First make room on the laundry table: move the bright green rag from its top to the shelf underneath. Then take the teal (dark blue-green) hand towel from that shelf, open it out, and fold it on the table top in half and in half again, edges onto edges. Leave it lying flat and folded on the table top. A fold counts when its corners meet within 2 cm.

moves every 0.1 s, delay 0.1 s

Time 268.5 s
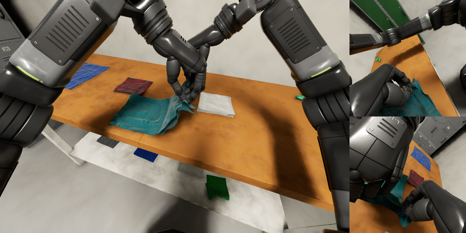C544 R516538342498600503406497534000t515541625i519555626m504550626r487547622l473549610e593535298 L509538311504600502401503513000t517454621i521442626m505445625r487448622l472447609e429536286 E490530

R496452499503500501500e482471499 L496453499502500498500
R499453498503500501500e484470496 L499453498502500498500e510463490
R502452498503500501500 L501452497502500497500
R503453497503500501500 L502452496502500497500e515463486
R503455497503500501500 L503455496502501498500e520466485
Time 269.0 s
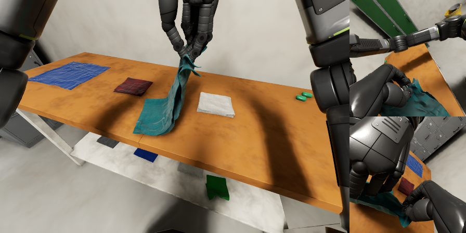C544 R515514342495600508406493533000t516541625i519555626m504550626r487547622l473549610e583520297 L508514311509599505401508513000t517454621i521442626m505445625r487448622l472447609e434519282 E490530

R503456497 L503456497502500498500e522466483
R503460497503500500500 L503460496501500498500e523468481
R502469497 L502469497501500498500e520473482
R502477498502500500500 L501477498e517479484
R500487499 L500487499
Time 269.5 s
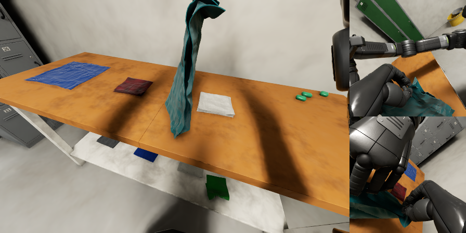C544 R517492341494599512406491533000t516541625i519555626m504550626r487547622l473549610e573506292 L510493310513599507402512514000t517454621i521442626m505445625r487448622l472447609e445502273 E490530

L499496498501500500500
L499500499
hold
hold
hold
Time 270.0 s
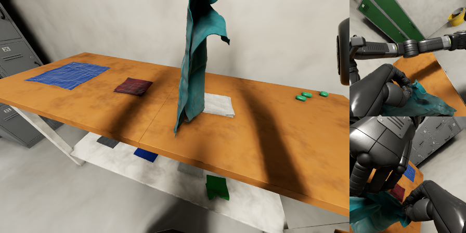C544 R517490341494599513406490533000t516541625i519555626m504550626r487547622l473549610e572503291 L510490310513599508402512514000t517454621i521442626m505445625r487448622l472447609e448499270 E490530

hold
hold
hold
hold
hold
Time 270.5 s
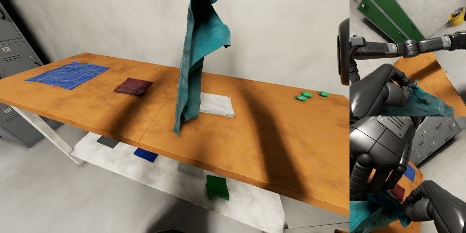C544 R517490341494599513406490533000t516541625i519555626m504550626r487547622l473549610e572503291 L510490310513599509402512514000t517454621i521442626m505445625r487448622l472447609e448499270 E490530

hold
hold
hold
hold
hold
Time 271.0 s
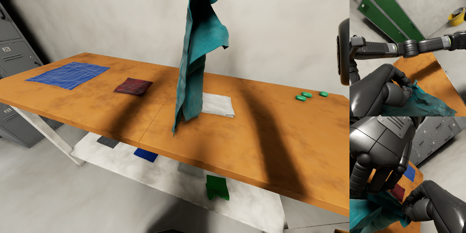C544 R517490341494599513406490533000t516541625i519555626m504550626r487547622l473549610e572503291 L510490310513599509402512514000t517454621i521442626m505445625r487448622l472447609e448499270 E490530

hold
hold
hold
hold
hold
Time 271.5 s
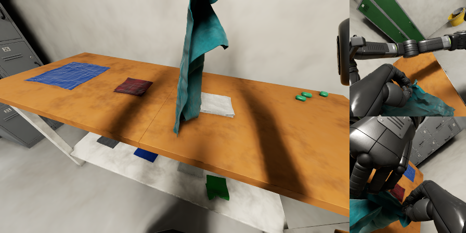C544 R517490341494599513406490533000t516541625i519555626m504550626r487547622l473549610e572503291 L510490310513599508402512514000t517454621i521442626m505445625r487448622l472447609e448499270 E490530

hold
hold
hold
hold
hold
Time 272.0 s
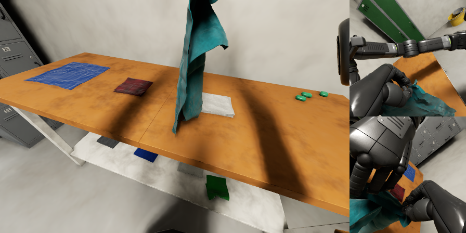C544 R517490341494599513406490533000t516541625i519555626m504550626r487547622l473549610e572503291 L510490310513599509402512514000t517454621i521442626m505445625r487448622l472447609e448499270 E490530

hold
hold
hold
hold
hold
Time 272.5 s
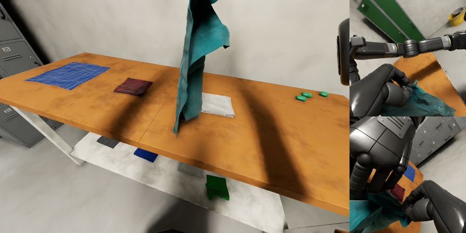C544 R517490341494599513406490533000t516541625i519555626m504550626r487547622l473549610e572503291 L510490310513599509402512514000t517454621i521442626m505445625r487448622l472447609e448499270 E490530

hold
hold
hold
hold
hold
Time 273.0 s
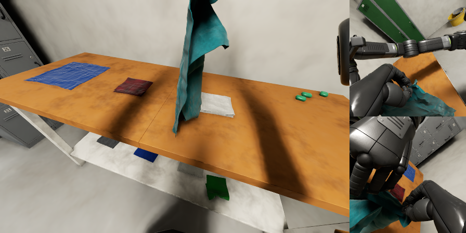C544 R517490341494599513406490533000t516541625i519555626m504550626r487547622l473549610e572503291 L510490310513599509402512514000t517454621i521442626m505445625r487448622l472447609e448499270 E490530

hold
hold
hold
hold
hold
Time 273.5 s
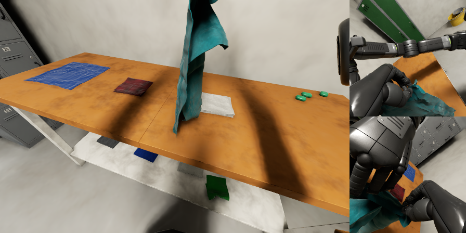C544 R517490341494599513406490533000t516541625i519555626m504550626r487547622l473549610e572503291 L510490310513599509402512514000t517454621i521442626m505445625r487448622l472447609e448499270 E490530

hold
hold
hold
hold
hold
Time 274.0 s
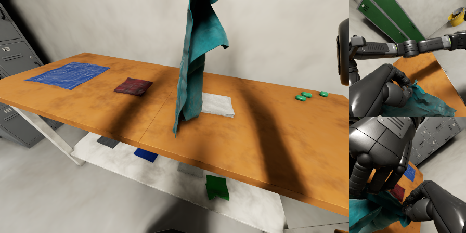C544 R517490341494599513406490533000t516541625i519555626m504550626r487547622l473549610e572503291 L510490310513599508402512514000t517454621i521442626m505445625r487448622l472447609e448499270 E490530

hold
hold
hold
R487499503501501502500 L485498502501498500500e490500499
R473498508503502504500 L472498507502496499500e478499498
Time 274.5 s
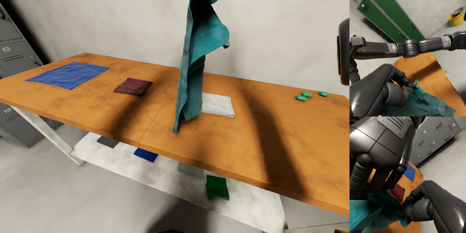C544 R517489341494599513406490533000t516541625i519555626m504550626r487547622l473549610e572503291 L510490311513599509402512514000t517454621i521442626m505445625r487448622l472447609e448499270 E490530

R462499511504503505500 L461498510502495499500e472501498
R459498512504504505500 L457499511502495499500e473503499
R460498512504504505500 L459499511503496499500
R461499512504504506500 L459499511503495500500
R461499512504503506500 L459498511503495500500
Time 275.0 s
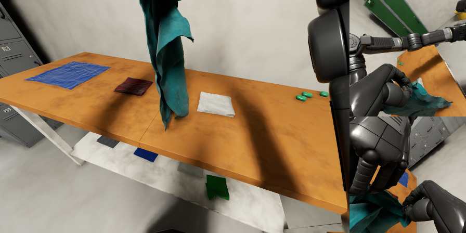C544 R497489348486597520410479538000t516541625i519555626m504550626r487547622l473549610e562503292 L490489317514598514401513506000t517454621i521442626m505445625r487448622l472447609e435499269 E490530

R461499512504503506500 L459498511503495500500
R460499512505503506500 L459498511502495500500
R460498512505504506500 L459498511502495500500
R461499512504504505500 L459498511503495499500
R463501511504503505500t504534483e462494487 L461500510503496500500
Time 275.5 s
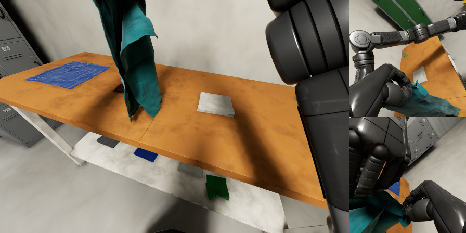C544 R476489355478593528415467541000t516541625i519555626m504550626r487547622l473549610e547503291 L468489324513597519401514498000t516454621i521442626m505445625r487447623l472447609e426500268 E490530

R471511509502502502500e471499491 L469511508500497502500e490503500
R484521507498500499500e484506499 L483522505496500504500e489510502
R502530502495498496500e508513514 L502530500494503505500
R518534497493497493500 L518534495493505505500
R529533494492496493500 L528533492494506505500
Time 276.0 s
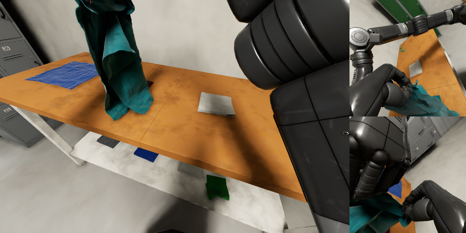C544 R466498358479595525414470542000t516541625i519555626m504550626r487547622l473549610e538504290 L459499327508598515400509497000t516454621i521442626m505445625r487447622l472447609e421504269 E490530

R531529490492495493500 L532529489495506504500
R532529488492495493500 L532528487495506503500
R532529488492495492500 L532528487495506502500e500516510
R533529489492496493500 L533528489496506502500e502514508
R534528489493496494500 L533528488497505502500
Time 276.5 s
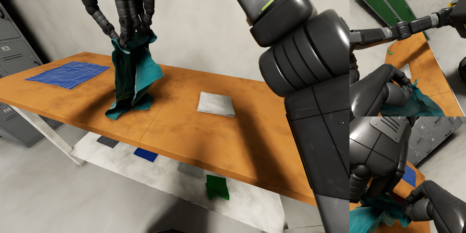C544 R481515354491599511408487538000t516541625i519555626m504550626r487547622l473549610e554513298 L474515322503600506400503507000t517454621i521442626m505445625r487448622l472447609e417514274 E490530

R535528488495497496500 L534528488
R535525487497498497500 L536525487499501500500
R536525487498498498500e542520500 L536524486499501500500
R536524487498498498500e541517497 L536524486499501500500
R535524487e538518496 L534523487499501500500
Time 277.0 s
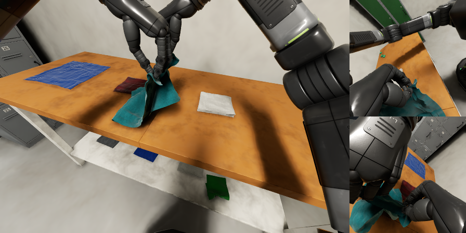C544 R498529348495600504406494535000t516541625i519555626m504550626r487547622l473549610e574522301 L491529316501600503401501511000t517454621i521442626m505445625r487449622l472447609e418521277 E490530

R533523488498499498500 L532523488
R527519490 L527518490
R520514491499499499500 L520513491
R511507494499499499500 L511507494
hold
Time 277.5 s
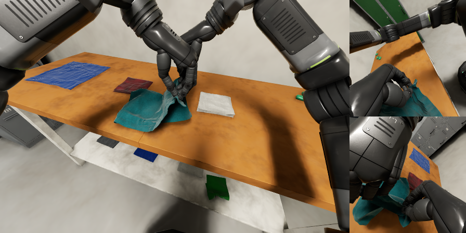C544 R512539343497600502406496534000t516541625i519555626m504550626r487547622l473549610e590531298 L505539312501600502401501512000t517454621i521442626m505445625r487449622l472447609e422525281 E490530

R501499498
hold
R501499498 L500499498500501500500
hold
hold
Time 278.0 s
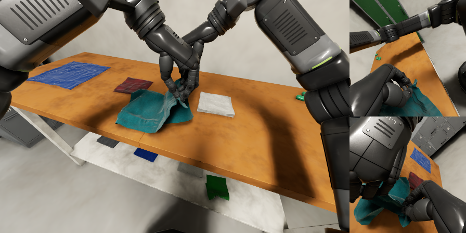C544 R513539343497600502406497533000t516541625i519555626m504550626r487547622l473549610e591531298 L505539312501600502401501512000t517454621i521442626m505445625r487449622l472447609e422525281 E490530

hold
hold
hold
hold
R500506507500498499500 L501504507499498500500e503501501
R500513516500497499500 L503510515499497500500e507501503
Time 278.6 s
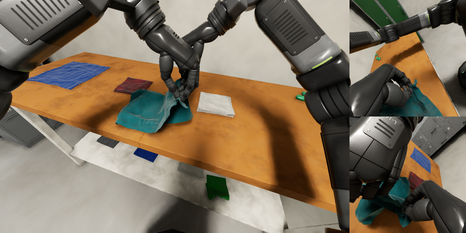C544 R513539343498600502406497533000t516541625i519555626m504550626r487547622l473549610e591531298 L505539312501600502401501512000t517454621i521442626m505445625r487449622l472447609e423525281 E490530

R500518520499497499500 L504513519499497500500e510504505
R501518521499497499500 L504513520500497500500e511506506
R501515520500496499500 L504512519500497501500e513507506
R500517519500496499500 L504513518500496501500e511508505
R501516519500497499500 L504513518500497500500e512506505
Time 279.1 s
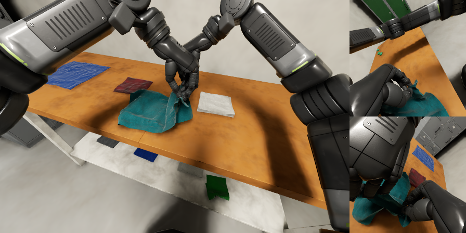C544 R513548353499600500404499527000t516541625i519555626m504550626r487547622l473549610e587535301 L508546322501600500400501507000t517454621i521442626m505445625r487449622l472447609e427527283 E490530

R501518519500497499500 L504513519500497500500
R501517519501497499500 L504512519500496500500
R501518518500497500500 L504512519500496500500
R502518518500497500500 L505512519500497500500
R502518518501497500500 L505511519500497500500
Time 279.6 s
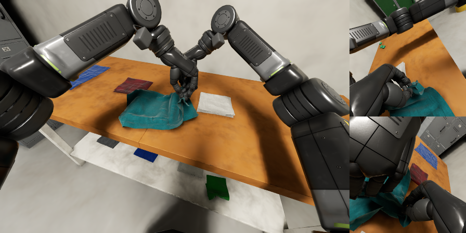C544 R514558364500600499402500522000t516541625i519555626m504550626r487547622l473549610e580539304 L510553333500600500400500501000t517454621i521442626m505445625r487449622l472447609e434531286 E490530

R501516516501497500500 L505510517501497500500
R501512513 L504508514501497500500
R500507507 L501504508
hold
hold
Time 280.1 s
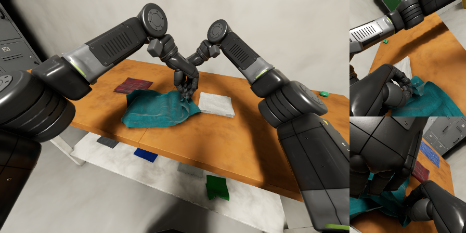C544 R515566372500600499402500518000t516541625i519555626m504550626r487547622l473549610e573541306 L513558341500600499400500496000t516454621i521442626m505445625r487449622l472447609e441533287 E490530

hold
R500500490500496499500 L502501489500497500500
R500501480500493499500 L505504480500494500500
R500502475500492500500 L506505475500492500500e478499497
R500501475500493500500e518506495 L506505474500492500500
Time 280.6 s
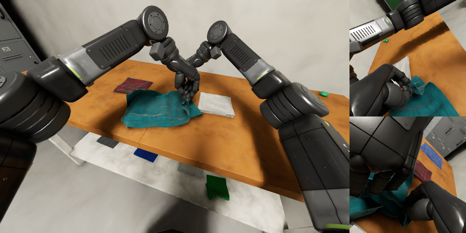C544 R515567368501600500401501513000t516541625i519555626m504550626r487547622l473549610e576543305 L514560337500600500400500492000t516454621i521442626m505445625r487449622l472447609e437534287 E490530

R501502475500493500500e516505496 L507505474500493500500l501501500
R502501476500493500500e516504495 L508504475500494500500
R503502476500494500500e515507495 L509505476500494500500
R504502476500495500500e515507495 L509505477500494500500
R505501476500495500500e516506494 L510504476500495500500
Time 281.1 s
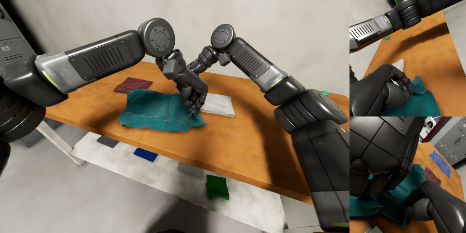C544 R517568356501600500400501501000t516541625i519555626m504550626r487547622l473549610e586546303 L518563325500600500402500479000t516454621i521442626m505445625r487449622l473448609e429531285 E490530

R506502476499495500500 L510505477500496500500
R505501478499496500500 L509504479500496500500
R504501482500497500500 L507503482500496500500
R502500489500498500500 L504501489
R500499495
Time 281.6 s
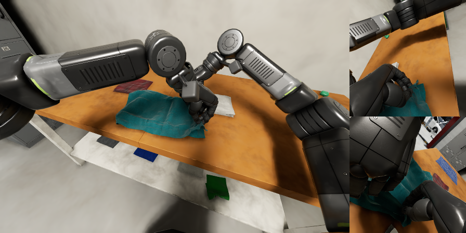C544 R519569345501600501400501493000t516541625i519555626m504550626r487547622l473549610e594548299 L524565314499600500404500471000t516454621i521442626m505445625r487449622l473448609e427528283 E490530

hold
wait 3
R499498498
hold
hold
hold
